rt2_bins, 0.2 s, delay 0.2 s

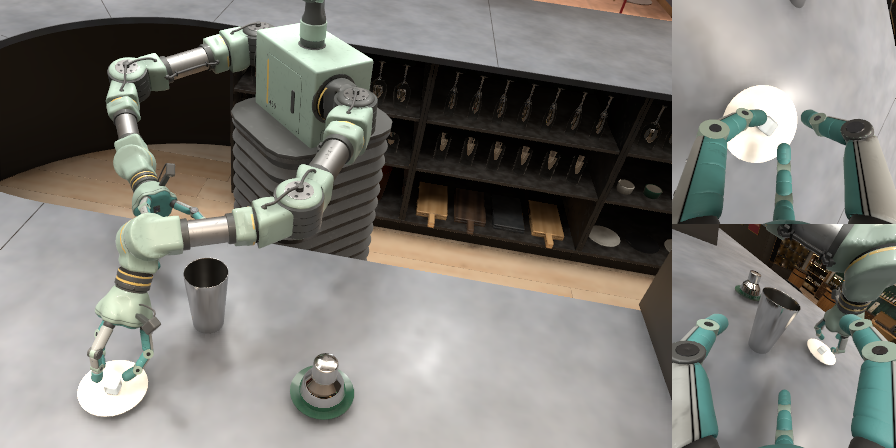R 523 248 128, 9 98 -18, 99 -10 -5, 135, tips 0 -76 147, 65 38 147, -65 38 147. L 731 450 67, 49 32 -81, 68 45 58, 46, tips 0 31 147, 27 -16 147, -27 -16 147. Camera 864 1155 942, -51 -60 -62, -80 59 10

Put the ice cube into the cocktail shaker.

0 128 128 128 128 128 128 12 128 128 128 128 128 128 128 128 128 129 128 125 128 128 128 173 128 128 128 128 128 128 128 128 128
